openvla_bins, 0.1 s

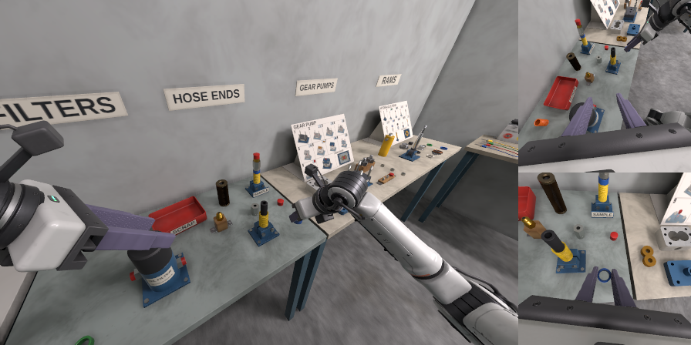R 132 149 585, -20 44 88, 93 -20 31, 31. L -192 110 320, 33 39 86, 84 30 -46, 56. Base. Camera 1329, 0 -84 -54

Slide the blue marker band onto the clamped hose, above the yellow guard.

120 115 120 129 123 125 0 128 128 128 128 128 128 112 128 128 128
